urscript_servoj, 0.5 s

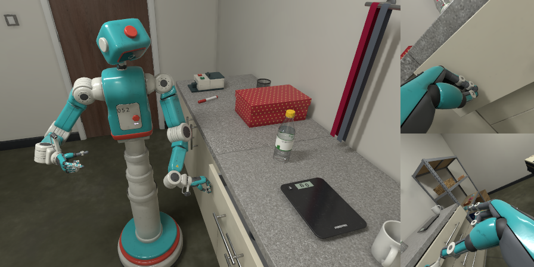R joints -3 39 12 113 114 -45 24, 332 -153 272, 8 100 0, 100 -8 1, 46, tips 10 -8 81, 10 68 82, 4 28 49, -6 27 43, -14 26 39. L joints 26 16 -42 57 -33 -100 139, 325 271 21, 21 53 -82, 20 -84 -50, 0, tips 9 -27 82, 14 -32 83, 3 -32 82, -8 -31 80, -17 -53 73. Torso joints 364. Camera 1056 36 773, -82 22 -53, 26 97 0
servoj([-0.0574, 0.6736, 0.2032, 1.9753, 1.9858, -0.7890, 0.4171]) # right
rq_move(68) # right
set_thumb([0.010, -0.008, 0.081]) # right
set_index([0.010, 0.068, 0.082]) # right
set_middle([0.004, 0.028, 0.049]) # right
set_ring([-0.006, 0.027, 0.043]) # right
set_little([-0.014, 0.026, 0.039]) # right
servoj([0.4560, 0.2744, -0.7388, 0.9901, -0.5798, -1.7517, 2.4224]) # left
rq_move(255) # left
set_thumb([0.009, -0.027, 0.082]) # left
set_index([0.014, -0.032, 0.083]) # left
set_middle([0.003, -0.032, 0.082]) # left
set_ring([-0.008, -0.031, 0.080]) # left
set_little([-0.017, -0.053, 0.073]) # left
set_torso([0.364])

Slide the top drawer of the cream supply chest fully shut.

servoj([-0.0565, 0.6729, 0.2056, 1.9700, 1.9898, -0.7933, 0.4132]) # right
rq_move(67) # right
set_index([0.010, 0.070, 0.082]) # right
set_middle([0.004, 0.029, 0.048]) # right
set_little([-0.014, 0.026, 0.038]) # right
servoj([0.4685, 0.3703, -0.6564, 0.9151, -0.5328, -1.6457, 2.4197]) # left
rq_move(254) # left
set_thumb([0.010, -0.033, 0.080]) # left
set_index([0.014, -0.028, 0.081]) # left
set_middle([0.003, -0.031, 0.082]) # left
set_ring([-0.008, -0.033, 0.080]) # left
set_little([-0.018, -0.059, 0.072]) # left
